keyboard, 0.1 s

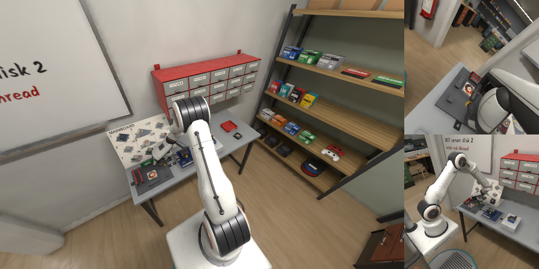R -263 798 531, -6 100 7, -84 -2 -54, 0, tips 25 52 155, 26 79 158, 9 64 89, -14 61 80, -31 59 72. Base. Camera 880, 0 70 72, 100 0 0

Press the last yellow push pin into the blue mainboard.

> d11 w19 l1 thumb 0 1 0 index 0 -1 0
